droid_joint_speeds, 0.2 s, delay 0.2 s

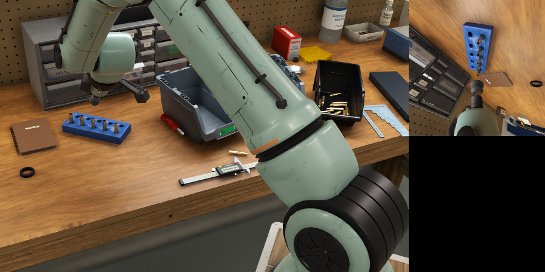R joints 21 49 -10 92 22 8 112, 837 -449 976, 45 -31 -84, -26 85 -45, 40. Camera 299 411 1588, 24 -78 -58, -94 -33 5

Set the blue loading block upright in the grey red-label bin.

[0.02, 0.02, 0.02, -0.02, 0.02, 0.00, 0.01, 0.00]
